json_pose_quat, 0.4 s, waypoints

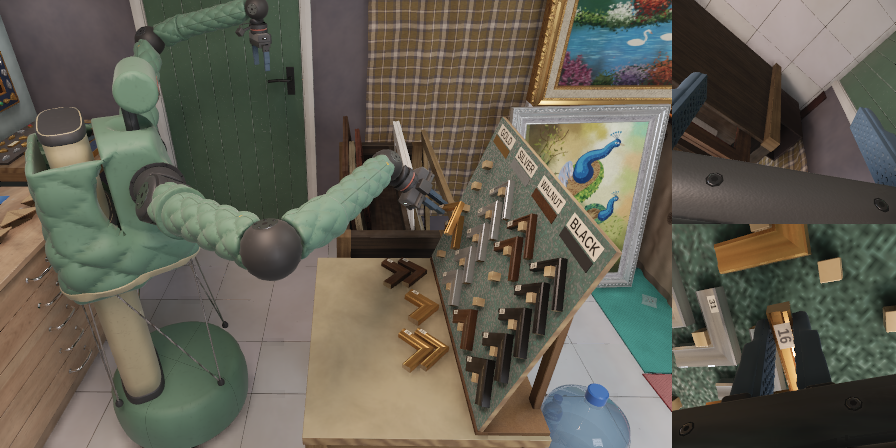R 770 -584 1023, 68 -39 -62, 73 40 56, 15. L 609 376 1240, 0 0 -100, 0 100 0, 110. Base. Camera -27 -1444 1689, 40 75 -54, 88 -47 -1
{"right": {"position": [0.770, -0.584, 1.023], "rotation": [0.434, 0.545, 0.715, 0.058], "gripper": 0.015}, "left": {"position": [0.609, 0.376, 1.240], "rotation": [0.001, 0.001, -1.000, -0.001], "gripper": 0.110}, "base": [0.000, 0.000, 0.000]}

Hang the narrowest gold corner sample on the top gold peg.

{"right": {"position": [0.857, -0.547, 1.104], "rotation": [0.555, 0.501, 0.660, 0.077], "gripper": 0.000}, "left": {"position": [0.609, 0.377, 1.240], "rotation": [0.001, 0.001, -1.000, 0.000]}}
